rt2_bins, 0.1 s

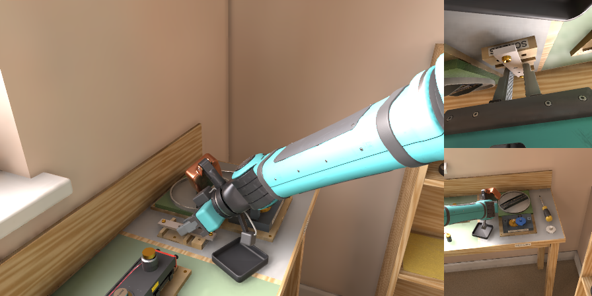R 643 -326 24, 73 -3 -68, 4 100 0, 19. Camera 338 214 494, 34 -84 -42, -93 -37 -1

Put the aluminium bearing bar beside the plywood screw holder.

0 128 128 128 128 128 128 183
